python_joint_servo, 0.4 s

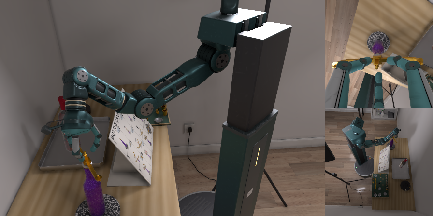R joints -75 64 70 37 -108 139, 170 566 318, 0 1 -100, 71 -70 -1, 43, tips 0 -29 153, 26 15 152, -25 15 152. Torso joints 616. Base. Camera -511 856 901, 61 -59 -52, -70 -71 -2
arm.servo_j([-1.301, 1.114, 1.229, 0.639, -1.880, 2.422])
arm.gripper.move(0.043)
arm.move_thumb(0.000, -0.029, 0.153)
arm.move_index(0.026, 0.015, 0.152)
arm.move_middle(-0.025, 0.015, 0.152)
torso.move(0.616)
base.move(0.000, 0.000, 0.000)

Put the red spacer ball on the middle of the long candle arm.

arm.servo_j([-1.128, 1.088, 1.433, 0.638, -1.936, 2.589])
arm.gripper.move(0.032)
arm.move_thumb(0.000, -0.025, 0.152)
arm.move_index(0.022, 0.012, 0.152)
arm.move_middle(-0.022, 0.013, 0.152)
